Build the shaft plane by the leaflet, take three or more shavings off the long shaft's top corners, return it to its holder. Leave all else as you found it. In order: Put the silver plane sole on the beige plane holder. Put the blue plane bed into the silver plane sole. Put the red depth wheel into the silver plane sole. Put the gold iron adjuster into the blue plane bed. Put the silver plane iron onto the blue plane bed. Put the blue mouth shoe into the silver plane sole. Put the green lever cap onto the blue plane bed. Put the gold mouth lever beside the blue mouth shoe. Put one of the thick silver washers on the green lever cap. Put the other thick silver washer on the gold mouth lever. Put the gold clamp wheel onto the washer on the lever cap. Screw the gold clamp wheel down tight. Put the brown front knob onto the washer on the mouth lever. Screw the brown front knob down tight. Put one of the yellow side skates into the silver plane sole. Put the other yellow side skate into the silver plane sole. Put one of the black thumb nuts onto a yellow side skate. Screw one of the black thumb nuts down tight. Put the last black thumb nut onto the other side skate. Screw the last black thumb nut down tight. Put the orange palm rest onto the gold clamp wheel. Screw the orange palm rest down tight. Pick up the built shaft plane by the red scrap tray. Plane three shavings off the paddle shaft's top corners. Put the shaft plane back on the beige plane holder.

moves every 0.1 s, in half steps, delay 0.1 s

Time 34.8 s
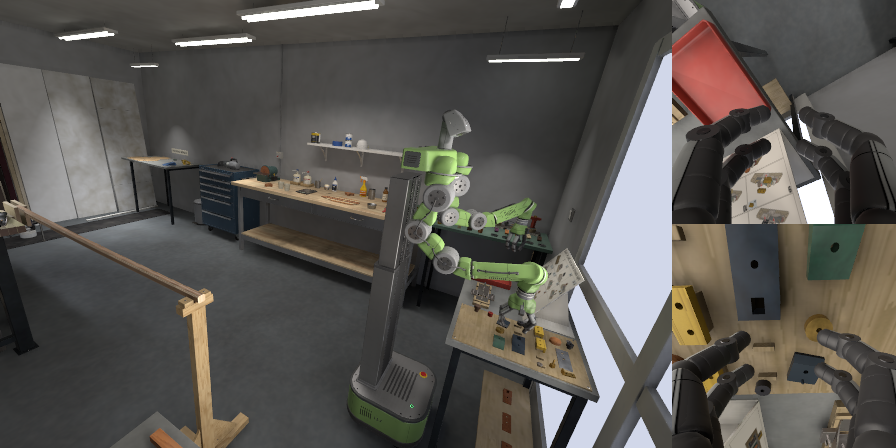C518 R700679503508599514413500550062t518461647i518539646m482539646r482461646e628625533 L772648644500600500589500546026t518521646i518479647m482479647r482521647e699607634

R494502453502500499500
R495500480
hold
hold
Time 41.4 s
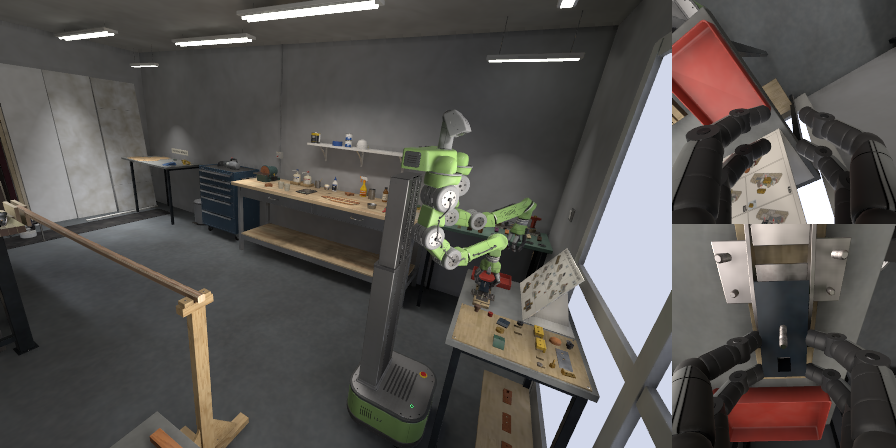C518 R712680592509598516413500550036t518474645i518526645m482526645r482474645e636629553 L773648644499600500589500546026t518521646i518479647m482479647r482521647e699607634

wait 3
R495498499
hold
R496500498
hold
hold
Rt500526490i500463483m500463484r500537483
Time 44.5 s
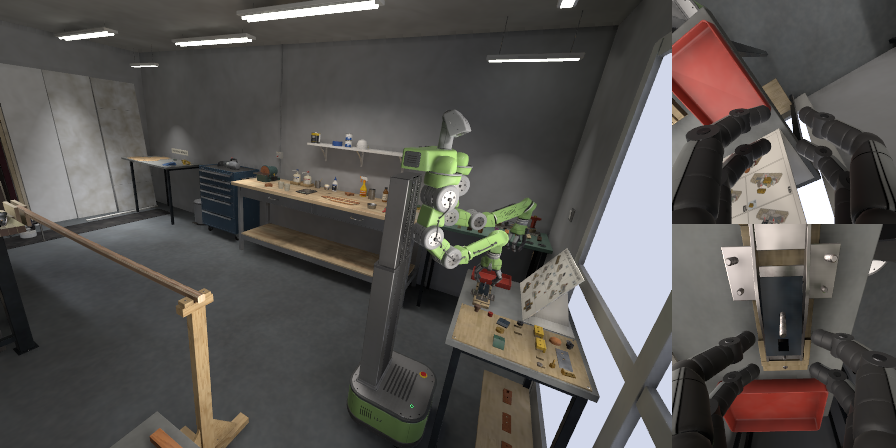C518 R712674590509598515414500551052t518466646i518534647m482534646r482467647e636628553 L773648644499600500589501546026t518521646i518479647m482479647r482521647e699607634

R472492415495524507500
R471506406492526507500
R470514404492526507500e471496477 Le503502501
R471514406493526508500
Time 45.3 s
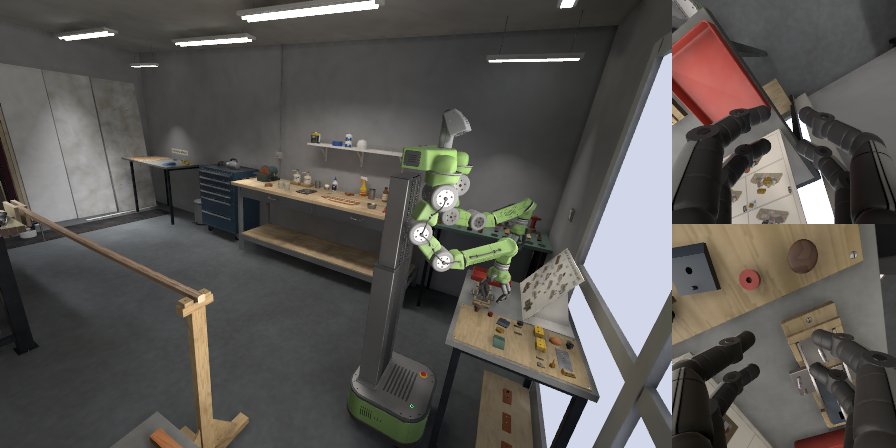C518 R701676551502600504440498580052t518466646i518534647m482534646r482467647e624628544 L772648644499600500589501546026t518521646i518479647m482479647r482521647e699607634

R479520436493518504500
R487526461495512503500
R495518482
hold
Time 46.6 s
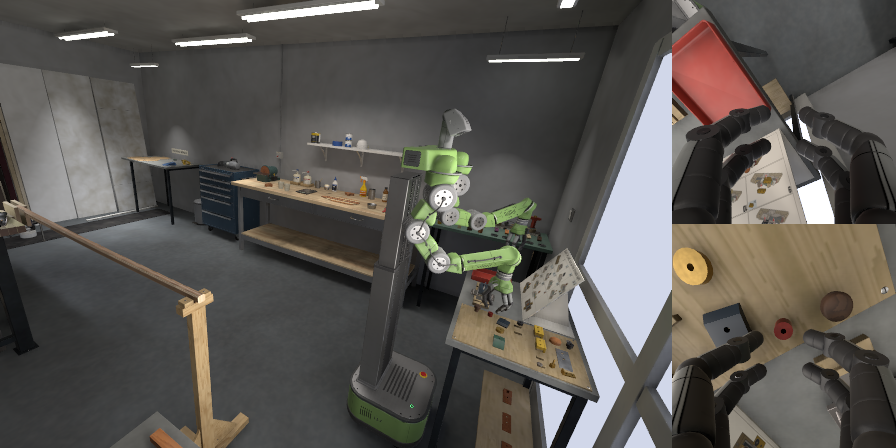C518 R697681539500600500450500586036t518473646i518525646m482525646r482475646e621629542 L772648644499600500589500546026t518521646i518479647m482479647r482521647e699607634

Rt500508499i500489498m500490498r500510498
Rt500497502i500507503m500507503r500493503
Rr500495502
R497508499i500507502m500506502
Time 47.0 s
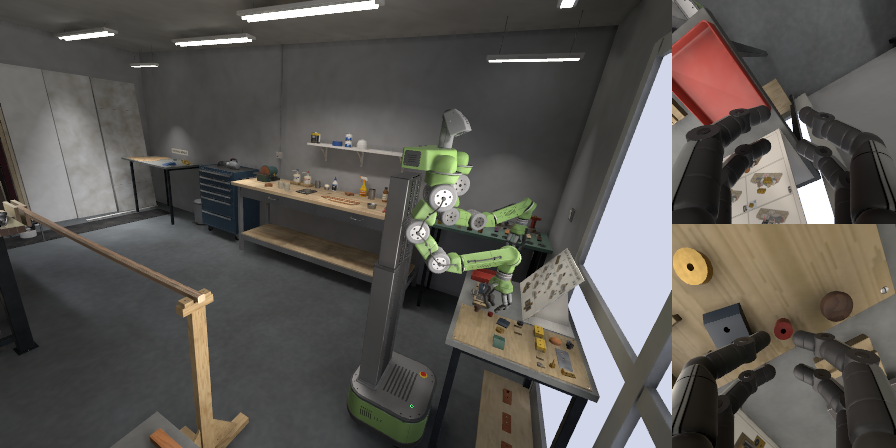C518 R697681539500600500450500586022t518479646i518518645m482518645r482482645e621629542 L772648644500600500589500546026t518521646i518479647m482479647r482521647e699607634

R497522499
R497528499
R497526499
R497518499
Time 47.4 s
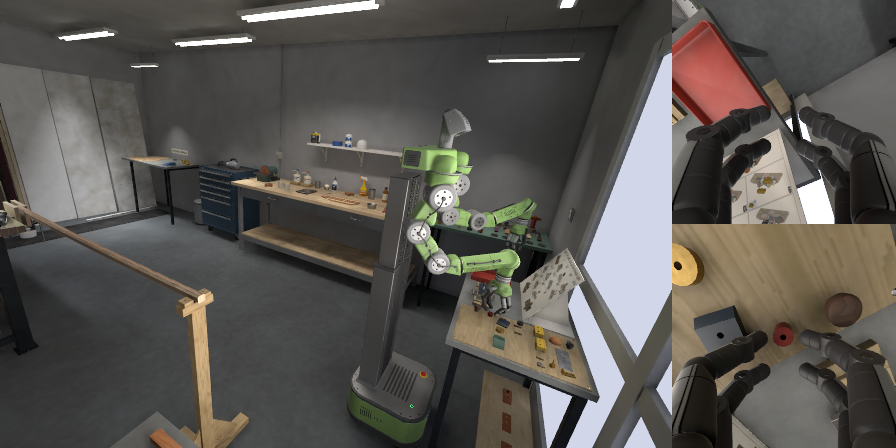C518 R697685539500600500450500586029t518478646i518523647m482523646r482478647e621630542 L772648644500600500589500546026t518521646i518479647m482479647r482521647e699607634

hold
hold
hold
Rt500505500i500494500m500495500r500506500
Rt500511500i500489500m500489500r500511500
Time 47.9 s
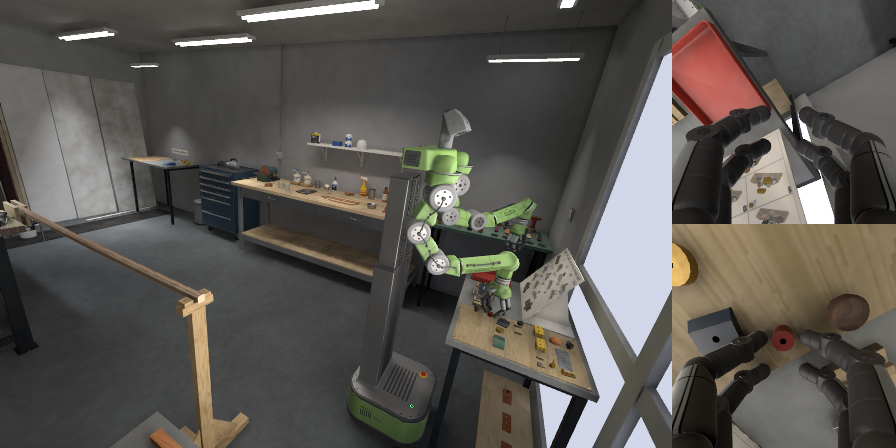C518 R697687539500600500450500586029t518478646i518523647m482523646r482478647e620631542 L772648644500600500589500546026t518521646i518479647m482479647r482521647e699607634

Rt500502499i500496499m500496499r500505499
Rt500507497i500489496m500489496r500511496
Rt500511496i500483493m500485494r500516493
Rt500514495i500482492m500483493r500517492
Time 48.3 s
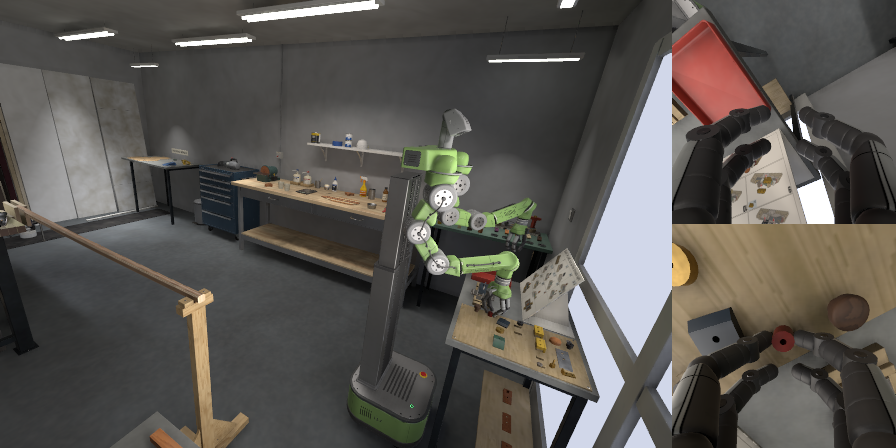C518 R697687539500600500450500586016t518484645i518516646m482513644r482488645e620631542 L772648644500600500589500546026t518521646i518479647m482479647r482521647e699607634

R497492499i500483493r500512495
R497478499t500513495i500482493m500491496r500509496
R502466512500496500500
R511458535500492500500
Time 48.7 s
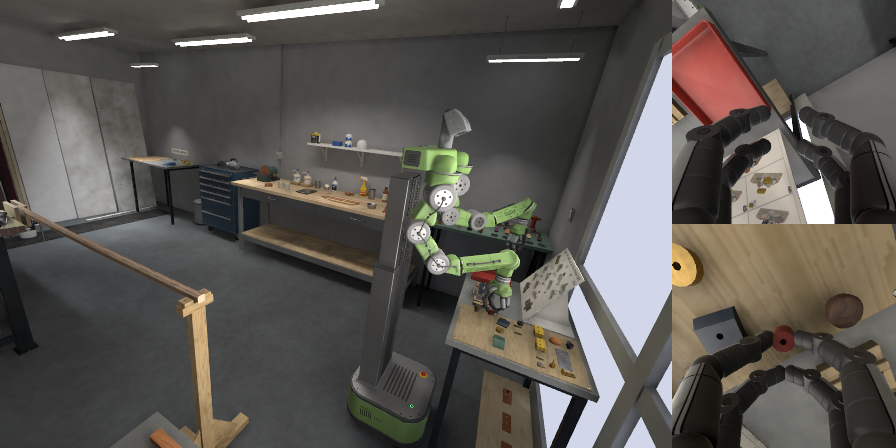C518 R697684539500600500449500586014t518485646i518515646m482506642r482495642e620631542 L772648644500600500589500546026t518521646i518479647m482479647r482521647e699607634

R517458557500486500500
R523466577500482500500
R527472588500480500500
R529474592500480500500
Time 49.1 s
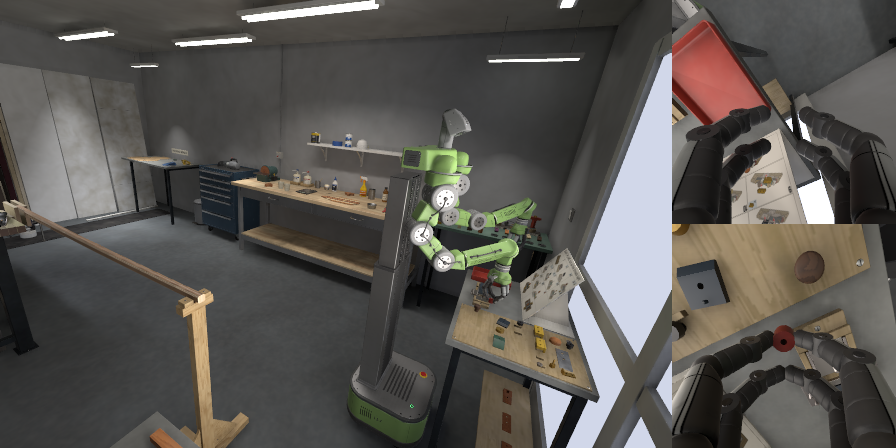C518 R702676553500600499440501580014t518485646i518515646m482506642r482495642e625628544 L772648644500600500589500546026t518521646i518479647m482479647r482521647e699607634

R528472590502478499500
R527472588502478499500
R527472588502480499500
R527472591503480501500
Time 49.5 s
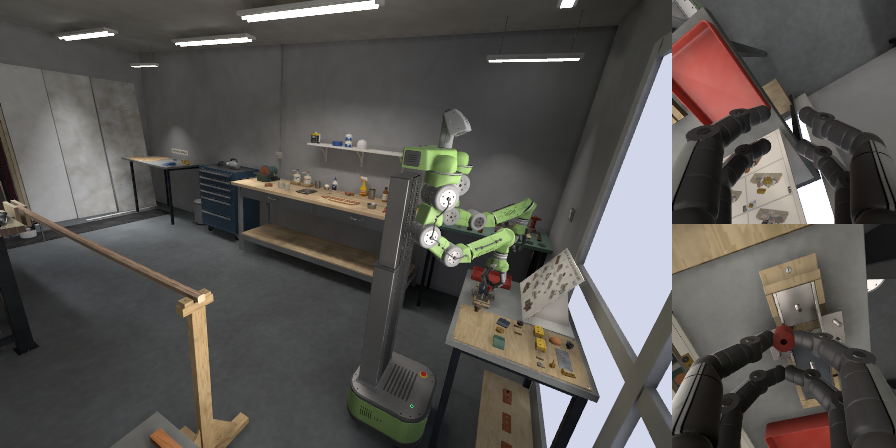C518 R709671573500600499428501569014t518485646i518515646m482506642r482495642e635624550 L773648644500600500589500546026t518521646i518479647m482479647r482521647e699607634

R527474591503478501500
R527474588502478499500
R527480584501480497500
R524494578502482499500
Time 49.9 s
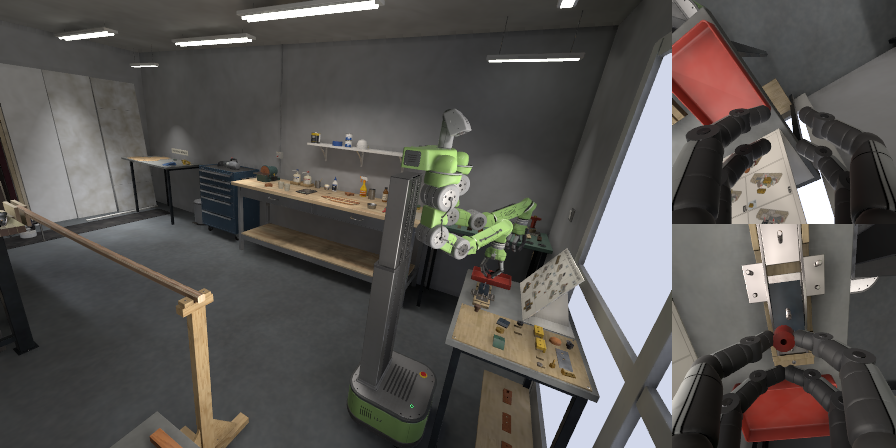C518 R715665593500600499418500557014t518485646i518515646m482506642r482495642e646619559 L773648644500600500589500546026t518521646i518479647m482479647r482521647e699607634

R518518559502486499500
R506544527
R498556504
R496554498
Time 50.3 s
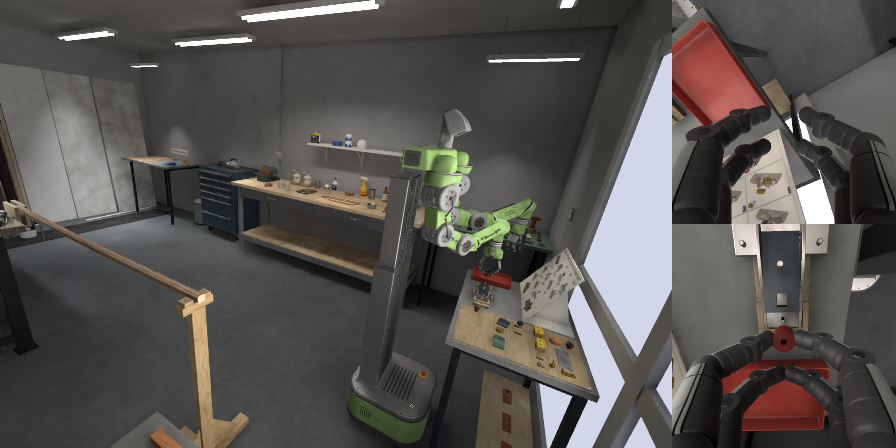C518 R719671604499600499413500550014t518485646i518515646m482506642r482495642e652617566 L773648644500600500589500546026t518521646i518479647m482479647r482521647e699607634

R498538497
hold
hold
R496500500
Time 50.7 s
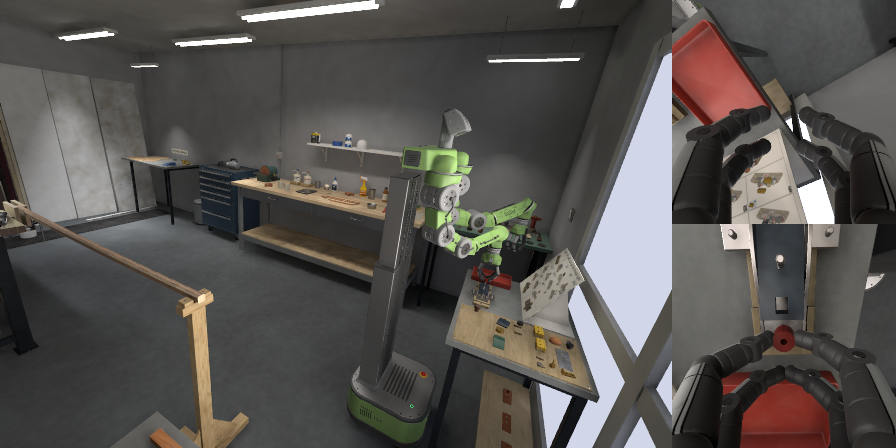C518 R719678603500600500413500550014t518485646i518515646m482506642r482495642e651620566 L772648644500600500589500546026t518521646i518479647m482479647r482521647e699607634

hold
R496504498
R497510495
R498514497
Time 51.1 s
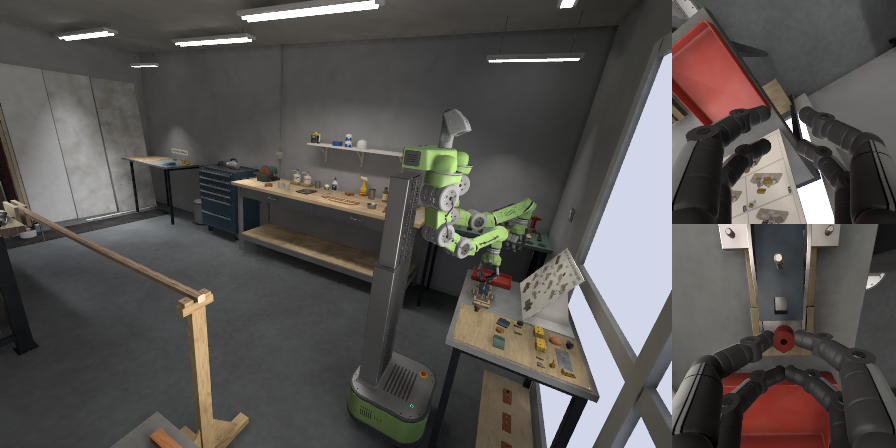C518 R719679603500600500413500550014t518485646i518515646m482506642r482495642e651621566 L772648644500600500589500546026t518521646i518479647m482479647r482521647e699607634

R499514498
R497516499
R497520499
R497516499
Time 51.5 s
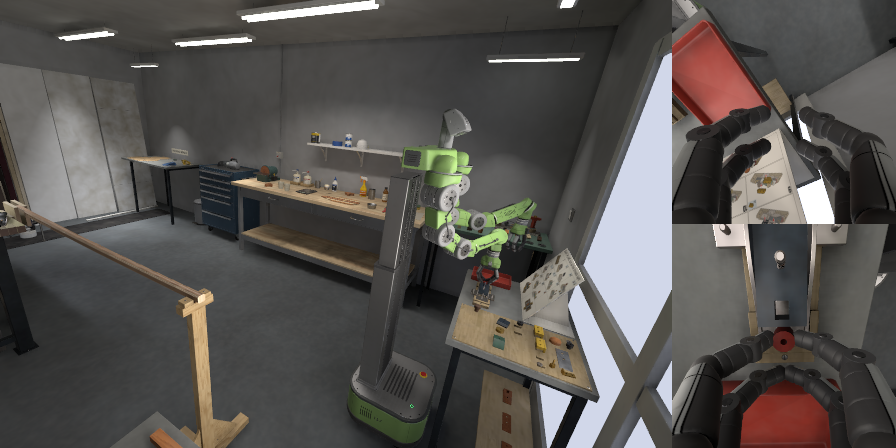C518 R719683603500600500413500550014t518485646i518515646m482506642r482495642e651622566 L773648644500600500589500546026t518521646i518479647m482479647r482521647e699607634

R497508499
R497500499
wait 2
Rt500507497i500490497m500495498r500505498
Rt500499500i500499500m500499500r500501500
Ri500501500m500501500r500499500
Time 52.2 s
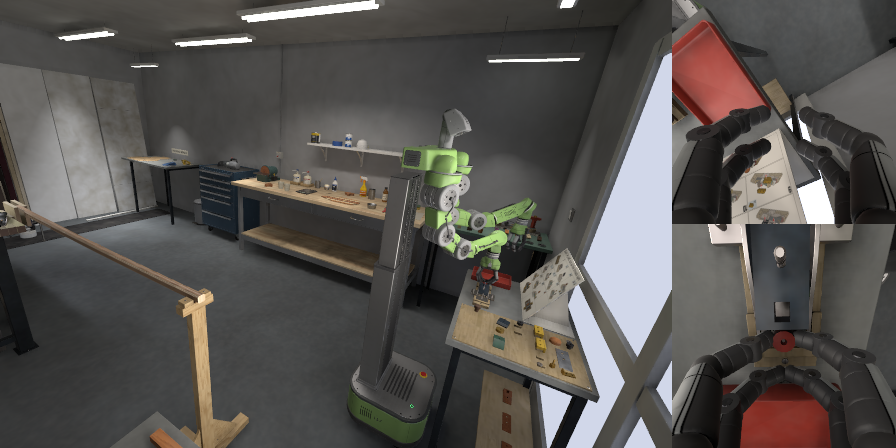C518 R719684603500600499413500550015t519485646i518516646m482507643r482494643e651622566 L772648644500600500589500546026t518521646i518479647m482479647r482521647e699607634

Rt500498500i500502500m500502500r500498500
Rt500498500i500502500m500502500r500498500
Rt500498500i500503500m500503500r500497500
Rt500495500i500506500m500508501r500491501
Rt500493501i500507501m500510503r500489503
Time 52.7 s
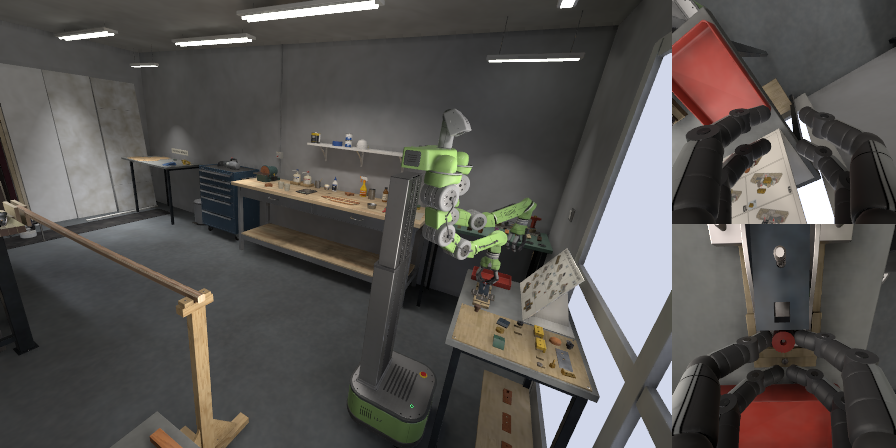C518 R719684603500600500413500550019t518483646i518517646m482510643r482491643e651622566 L772648644500600500589500546026t518521646i518479647m482479647r482521647e699607634

Rt500493501i500508501m500509503r500489503
Rt500493501i500508501m500507502
Rt500493501i500508501m500504501r500496501
Rt500493502i500508502
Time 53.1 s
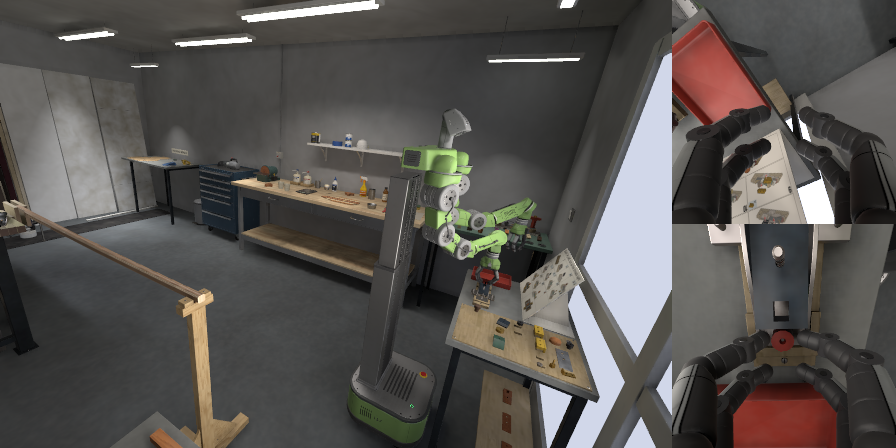C518 R719684603500600500413500550025t518480645i518520645m482520646r482480646e651622566 L772648644500600500589500546026t518521646i518479647m482479647r482521647e699607634

Rt500495502i500505502r500498501
Rt500500501i500498501m500495499r500505499
Rt500505499i500490498m500488497r500512497
Rt500509497i500485495m500484494r500516494
Rt500506498i500490497m500492497r500508497
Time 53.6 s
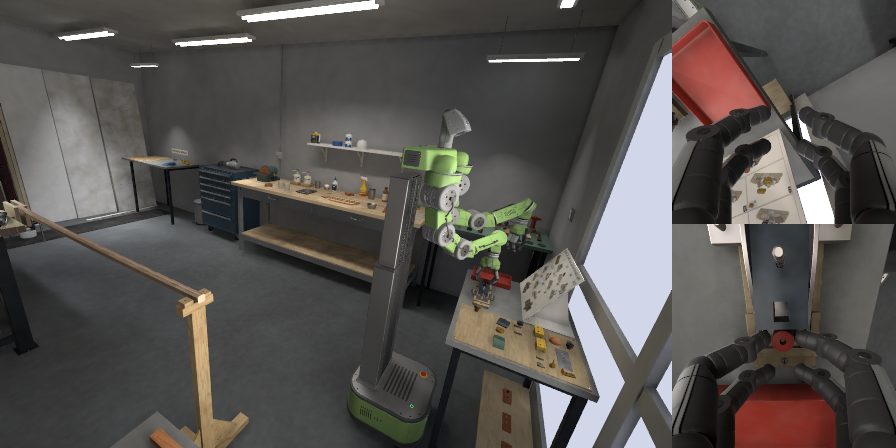C518 R719684603500600499413500550018t519482645i518516645m482514645r482486645e651622566 L772648644500600500589500546026t518521646i518479647m482479647r482521647e699607634

Rt500495502i500508503m500510503r500490503
R497482499t500493503i500510503m500514505
R497456499t500493503i500510503
R498436488500502500500t500497501i500504501r500495501
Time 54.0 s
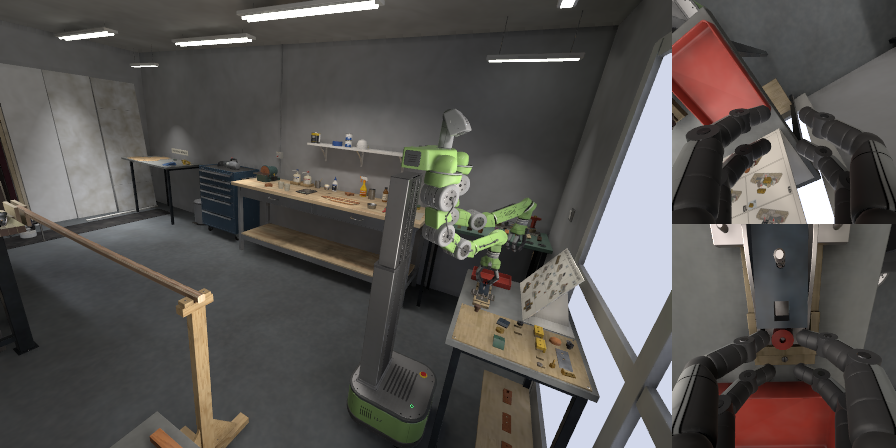C518 R719682603500600500413500550027t519478647i518521647m482519646r482481646e651622565 L773648644500600500589500546026t518521646i518479647m482479647r482521647e699607634

R496428468500504500500t500500499i500500499
R497444442500508500500t500502499i500498499
R497476414498514501500
R498498395498518501500
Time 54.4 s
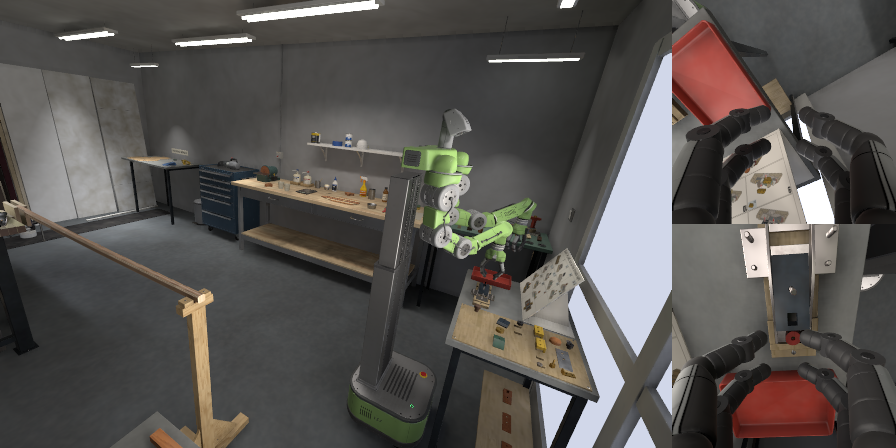C518 R719669594501600500416501554029t519478647i518523646m482522647r482478647e650620562 L772648644499600500589501546026t518521646i518479647m482479647r482521647e699607634

R497506391500518500500
R497506394500516500500
R495506395498516501500
R495506395498518501500
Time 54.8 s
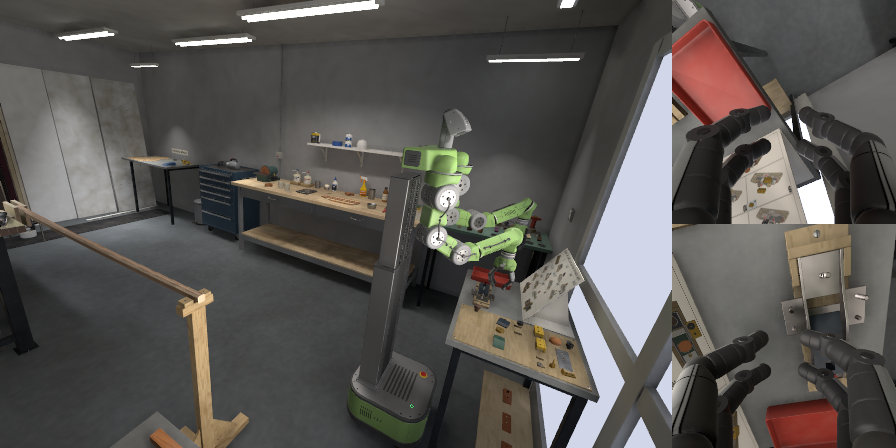C518 R719670570501600501424500564028t519478647i518522646m482522647r482478647e645622553 L772648644499600500589501546026t518521646i518479647m482479647r482521647e699607634

R497506394498518501500
R498504395498518501500
R495506395498518501500
R495506395499516498500
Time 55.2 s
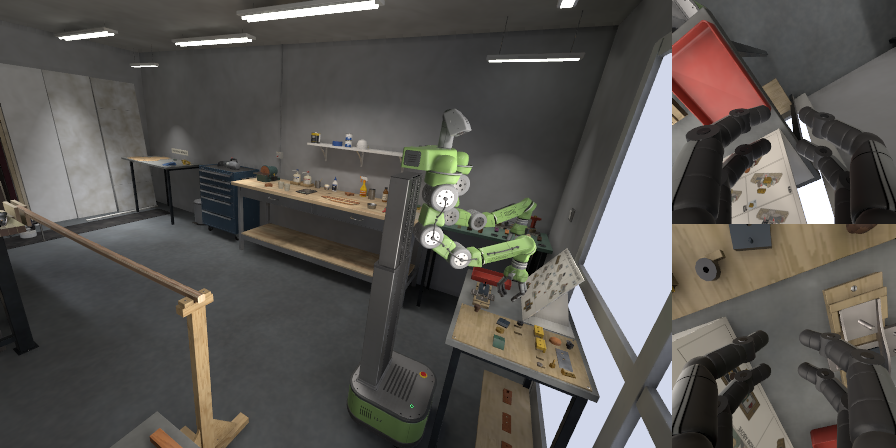C518 R718672547500600500433500574028t519478647i518522646m482522647r482478647e643624545 L772648644500600500589501546026t518521646i518479647m482479647r482521647e699607634

R497506394499516498500
R497504394498516501500
R496504396498518501500
R496506396497518499500
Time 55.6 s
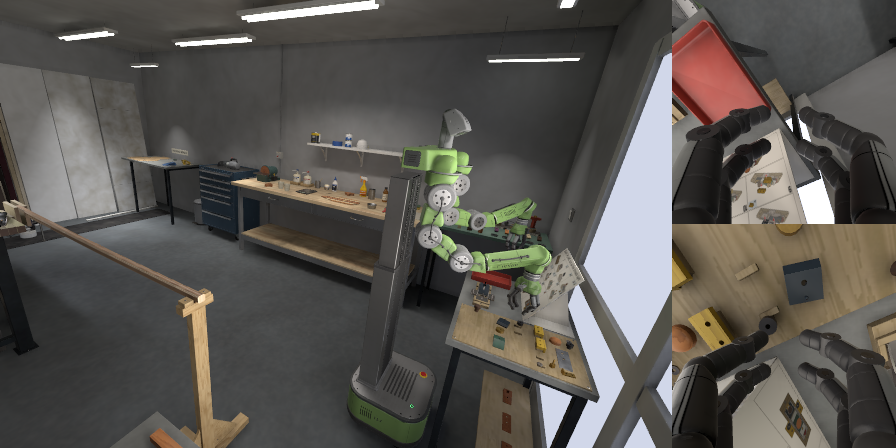C518 R718673524500600501443499582028t519478647i518522646m482522647r482478647e643624538 L772648644500600500589500546026t518521646i518479647m482479647r482521647e699607634

R498506395497516499500
R497504394500516500500
R495504395500518500500
R495504395497518499500
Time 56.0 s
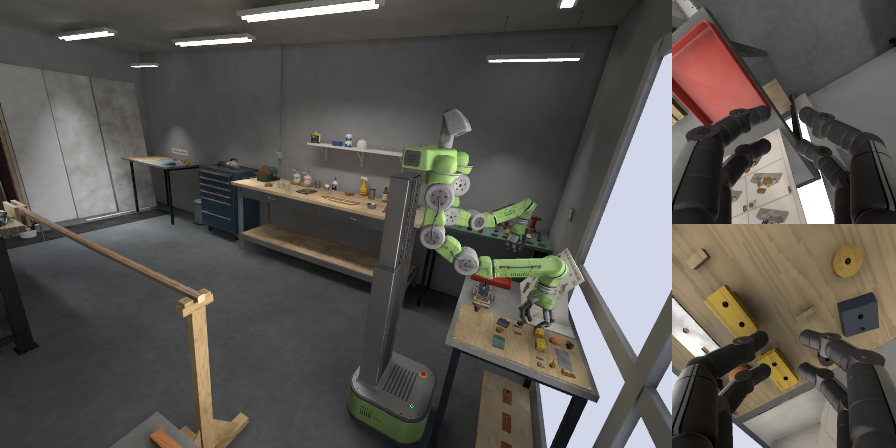C518 R718675501500600501454499589028t519478647i518522646m482522647r482478647e646623530 L772648644500600500589500546026t518521646i518479647m482479647r482521647e699607634

R496504396497518499500
R496504396499516498500
R498504395499516498500
R497504407497516499500
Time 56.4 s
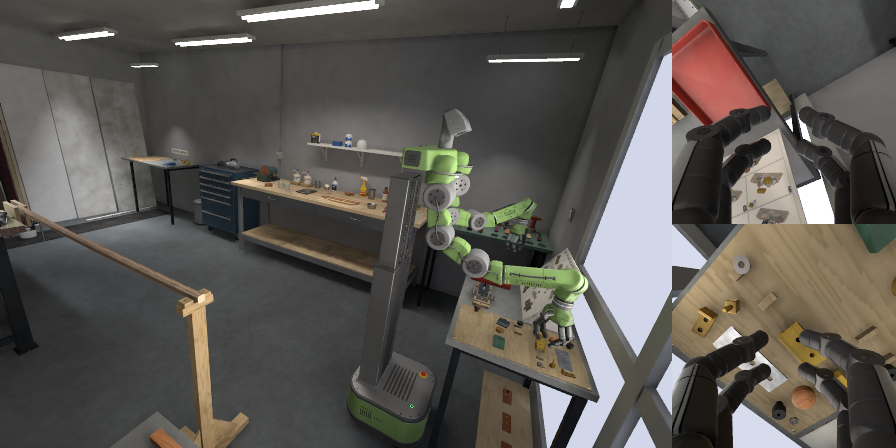C518 R717676477500600501466499594028t519478647i518522646m482522647r482478647e651619519 L772648644500600500589500546026t518521646i518479647m482479647r482521647e699607634

R495502427497512499500
R495500455499508498500
R497498483
hold
